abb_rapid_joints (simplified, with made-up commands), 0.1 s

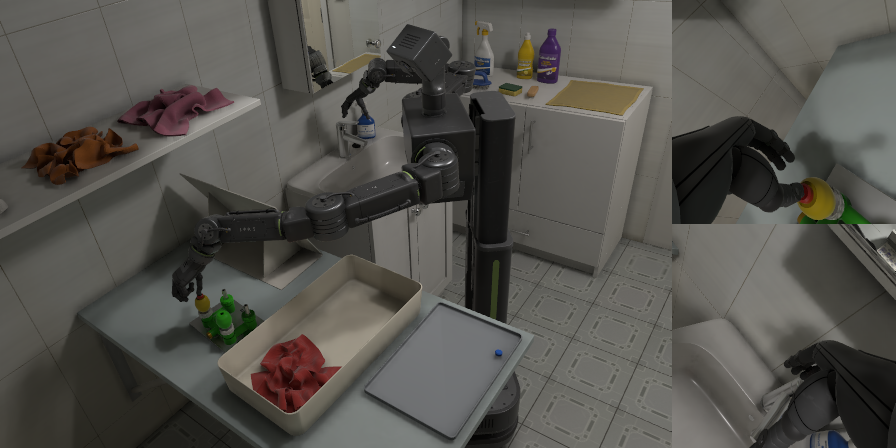R joints 92 131 -82 127 -100 64 -155, 273 -537 206, 0 0 -100, 90 -43 0, 81, tips 13 -10 103, 18 89 104, 3 90 105, -11 90 102, -24 88 86. L joints 87 29 -92 39 66 -57 44, 738 333 127, 0 0 -100, -91 -42 0, 22, tips 13 -22 104, 20 -57 105, 5 -57 105, -9 -34 55, -18 -32 49. Torso joints 743. Base. Camera 250 1434 1038, 6 -83 -55, -99 0 -11
T_ROB_R: MoveAbsJ [91.7,130.7,-82.4,127.5,-100.4,63.6,-154.7], v10, fine, tool0;
T_ROB_R: g_MoveTo 80.6;
T_ROB_R: Set_thumb [12.6,-10.4,103.3];
T_ROB_R: Set_index [17.7,89.0,104.3];
T_ROB_R: Set_middle [3.3,89.6,105.3];
T_ROB_R: Set_ring [-10.5,89.9,102.2];
T_ROB_R: Set_little [-23.7,87.9,85.8];
T_ROB_L: MoveAbsJ [86.8,28.6,-91.6,39.5,65.9,-57.0,44.1], v10, fine, tool0;
T_ROB_L: g_MoveTo 22.2;
T_ROB_L: Set_thumb [12.8,-22.1,104.4];
T_ROB_L: Set_index [20.0,-56.8,105.5];
T_ROB_L: Set_middle [5.2,-56.9,105.2];
T_ROB_L: Set_ring [-8.7,-33.7,54.7];
T_ROB_L: Set_little [-17.7,-32.4,49.5];
Set_torso [742.8];
Set_base [0.0,0.0,0.0];

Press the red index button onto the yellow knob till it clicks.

T_ROB_R: MoveAbsJ [91.6,130.4,-82.3,127.4,-100.5,63.7,-154.5], v20, fine, tool0;
T_ROB_L: MoveAbsJ [86.1,28.0,-91.6,38.3,65.8,-56.2,43.7], v50, fine, tool0;
T_ROB_L: Set_thumb [12.7,-22.0,104.5];
T_ROB_L: Set_index [20.0,-56.6,105.5];
T_ROB_L: Set_middle [5.1,-56.3,105.1];
T_ROB_L: Set_ring [-8.7,-33.7,54.9];
T_ROB_L: Set_little [-17.3,-32.5,49.6];
